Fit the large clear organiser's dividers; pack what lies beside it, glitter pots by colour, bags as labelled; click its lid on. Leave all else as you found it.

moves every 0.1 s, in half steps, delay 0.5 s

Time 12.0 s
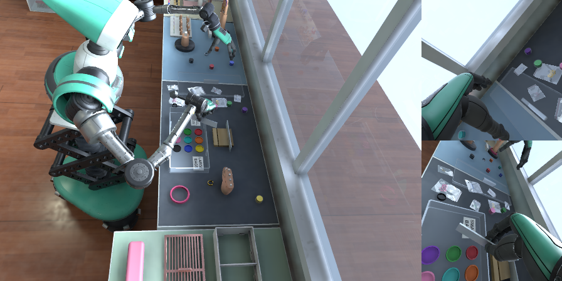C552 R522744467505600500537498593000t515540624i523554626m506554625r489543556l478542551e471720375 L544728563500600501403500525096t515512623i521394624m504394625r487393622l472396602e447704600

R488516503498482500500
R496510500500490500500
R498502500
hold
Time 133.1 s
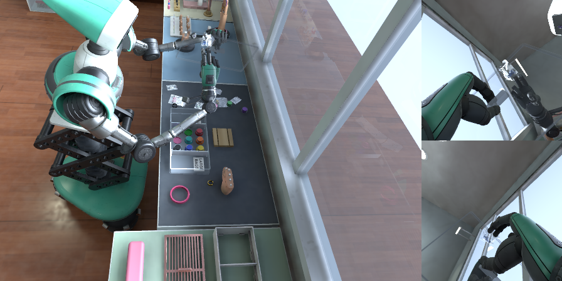C552 R521699513486489598502401489050t515514624i524579626m506579625r490540566l478540559e464753425 L535705539511517402498598517006t518465624i519443625m507446624r490458556l478458551e454743576

Lt502469485i503516494
hold
Lt500469485i501518492
hold
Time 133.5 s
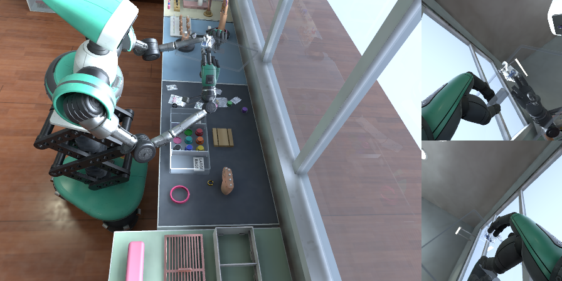C552 R521699513486489598502401489050t515514624i524579626m506579625r490540566l478540559e464753425 L535705539511517402498598517005t518464624i518442626m507445624r490458556l478458551e454743576

Lt500469485i498519491
hold
hold
hold
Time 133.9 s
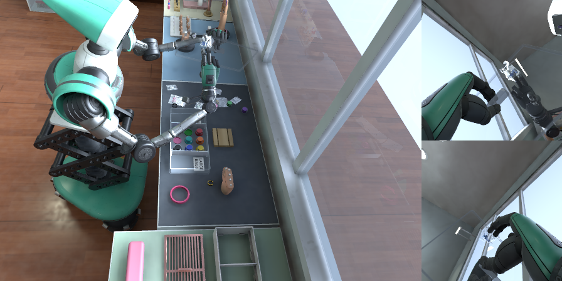C552 R521699513486489598502401489050t515514624i524579626m506579625r490540566l478540559e464753425 L535705539511517402498598517006t519464624i522442626m508445625r490458556l478458551e454743576

Li496516493m497514493
hold
hold
hold
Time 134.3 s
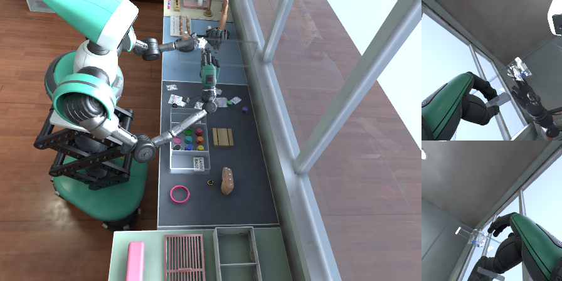C552 R521699513486489598502401489050t515514624i524579626m506579625r490540566l478540559e464753425 L535705539511517402498598517006t515464624i524445625m509443625r490458556l478458551e454743576

Lt506468485m496515492
hold
hold
Lt505472487i495513494m497513493
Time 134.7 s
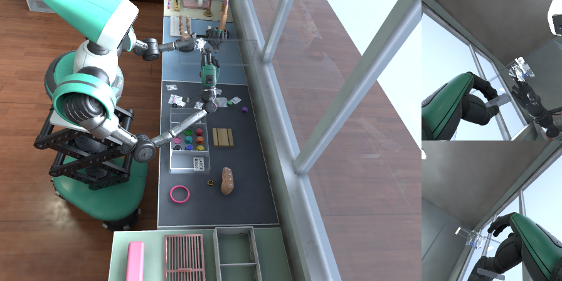C552 R521699513486489598502401489050t515514624i524579626m506579625r490540566l478540559e464753425 L535705539511517402498598517006t514464624i525445625m509442625r490458556l478458551e454743576

Lt505475489i495512495m498512494
Lt505477491i496511496m498511495
Lt505479492i499510496
Lt504480493m499509496
